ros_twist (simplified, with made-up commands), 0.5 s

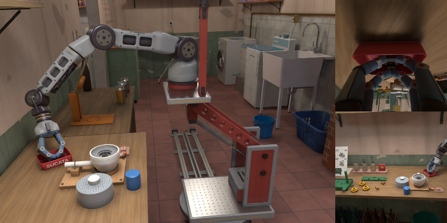R 793 405 29, -27 45 -85, -85 -53 -1, 15, tips 19 -15 147, 18 16 147, -18 5 143, -18 -5 143. Camera 391 1418 577, -6 -93 -35, -100 8 -3

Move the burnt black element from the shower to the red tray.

twist: {linear: {x: 0.000, y: 0.000, z: -0.004}, angular: {x: 0.00, y: 0.00, z: 0.00}}
gripper: {position: 0.017}
thumb: {thumb_x: 0.000, thumb_y: -0.044, thumb_z: 0.020}
index: {index_x: 0.000, index_y: 0.062, index_z: 0.030}
middle: {middle_x: 0.000, middle_y: 0.038, middle_z: 0.020}
ring: {ring_x: 0.000, ring_y: -0.038, ring_z: 0.020}
